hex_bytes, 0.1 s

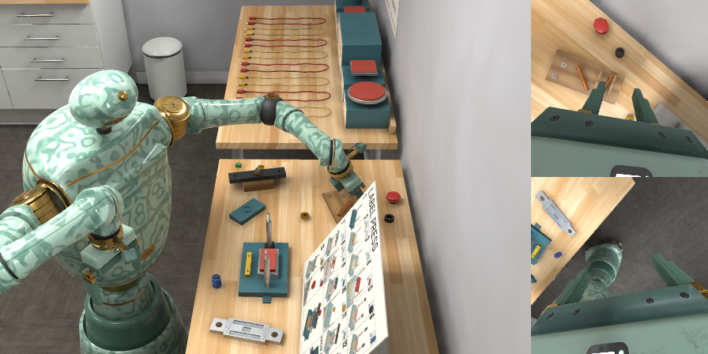R -345 1004 954, 0 100 0, -55 0 -84, 110. L 238 1197 1463, 44 88 19, 40 0 -92, 48. Base. Camera 2147, -2 61 79, 100 3 0

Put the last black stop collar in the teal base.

8008008008008008000008BF7C69147427FF937915800800800
